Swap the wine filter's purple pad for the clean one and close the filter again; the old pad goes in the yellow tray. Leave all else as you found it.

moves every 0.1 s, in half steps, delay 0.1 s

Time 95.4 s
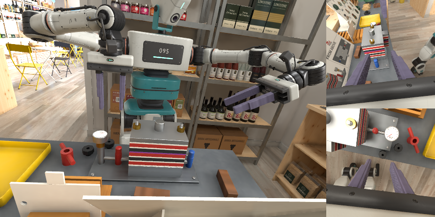C523 R467557377500600500401500488052e398504405 L560546374414550494493500600056e617507452

R588472461500510502500
R593486458500508502500e598474463
R594492458498508500500
R590492460498508498500
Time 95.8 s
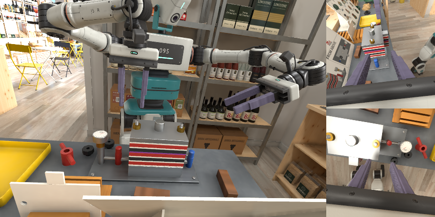C523 R484553369499600501400499493052e414499398 L561546373414550494493500600056e617507453

R586498461498508498500
R572510466498508500500
R557526473498506500500
R532544482
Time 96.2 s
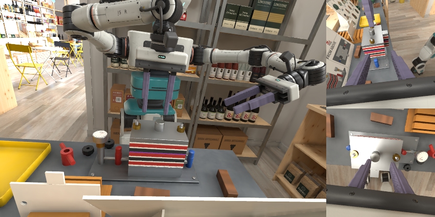C523 R503554361499600501400499500052e437499394 L561546373414550494493500600056e617507453

R512552490
R503546496e495516497
R502534500
R500518500
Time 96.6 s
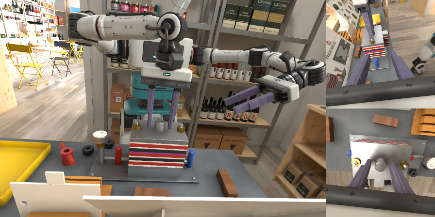C523 R505563360500600500400500500052e438503393 L560546373414550494493500600056e617507452

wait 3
R500500500500500500460
R500500500500500500460
R500500500500500500460
hold
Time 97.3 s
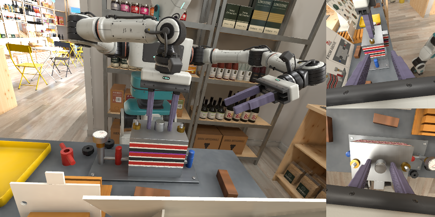C523 R505565360500600500400500500052e438504393 L560546373414550494493500600056e617507452

hold
R500500500500500500467
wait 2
R500492500
R500482500
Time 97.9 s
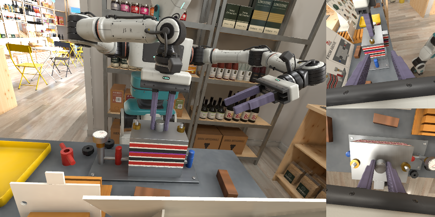C523 R505565360500600500400500500029e438504393 L560546373414550494493500600056e617507452

R500468500
R502458500
R502452502
R498452502
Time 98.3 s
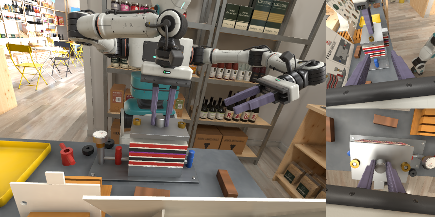C523 R505560360500600500400500500029e438502393 L560546373414550494493500600056e617507452

R492452498
R481454494
R459468489e470484506
R436484485e448492505 L498502500500500502540
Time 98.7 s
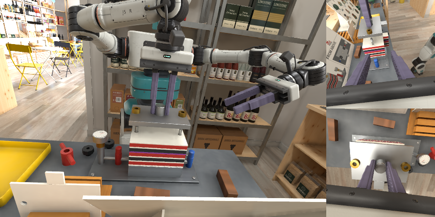C523 R503550359500600500400500500029e438498394 L561546373414550494493500600056e617507452

R417496479e435500507 L489510496499500504540
R407498475e433506508 L478522489498500508540
R402496471e434508511 L466534485500500510540
R403496467e440506514 L461540482499500514540
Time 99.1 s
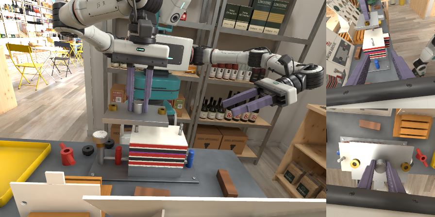C523 R485549354500600500400500500029e424498396 L558548372412547494493500600068e616509451

R405498456e457506511 L457544479499500516538
R414498443e476506507 L454548478499500516500
R431500428e507504497 L452548478498500518500
R447506420e533504490 L452546478498498518500
